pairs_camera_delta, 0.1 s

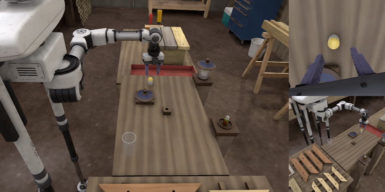R 46 -136 1173, -4 78 63, 97 -12 21, 55. Base. Camera 720, 5 -78 -63

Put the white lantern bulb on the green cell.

position x=-11 y=-7 z=+9 rotation rx=+0.4 ry=-1.0 rz=-0.3 | base forward=+0 left=+0 turn_left=+0.0
